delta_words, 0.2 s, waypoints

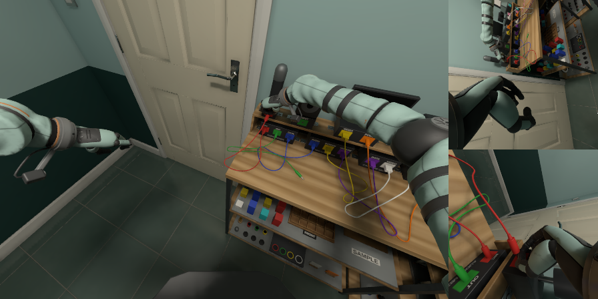R 179 415 560, 16 90 41, -93 0 37, 0, tips 14 35 90, 16 42 91, 5 38 53. L -292 340 298, -17 90 40, -93 -1 -37, 10, tips 14 -23 90, 15 -56 91, 6 -37 62. Base. Head 0 41. Camera 1366, 0 75 66, 100 0 0

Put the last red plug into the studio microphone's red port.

R left 1 down 1t500490500i499512500m500499508 L right 0 open 1t500500500i500500500m500500500 B500500500
